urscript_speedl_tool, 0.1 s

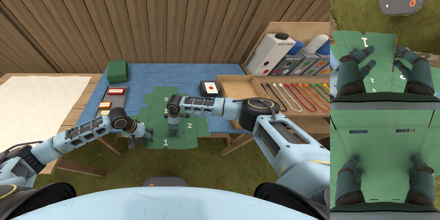R 49 630 332, 0 100 0, -2 0 -100, 112, tips 18 -66 132, 19 67 131, -19 67 131, -19 -66 132. L -100 577 226, 37 93 -1, -93 37 2, 44, tips 19 31 131, 19 -30 131, -19 -30 131, -19 31 131. Base. Head 0 54. Camera 1445, 0 81 58, 100 0 0

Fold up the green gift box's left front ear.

speedl(in_tool([0.000, 0.000, 0.000, 0.00, 0.00, 0.00]), a=5) # right
rq_move(0) # right
set_thumb([0.000, 0.000, 0.000]) # right
set_index([0.000, 0.000, 0.000]) # right
set_middle([0.000, -0.012, -0.005]) # right
set_ring([0.000, 0.000, 0.000]) # right
speedl(in_tool([0.001, -0.087, 0.058, -0.43, -0.02, 0.01]), a=5) # left
rq_move(156) # left
set_thumb([0.000, 0.000, 0.000]) # left
set_index([0.000, 0.000, 0.000]) # left
set_middle([0.000, 0.000, 0.000]) # left
set_ring([0.000, 0.000, 0.000]) # left
set_base([0.000, 0.000, 0.00])
set_head([0.00, 0.00])
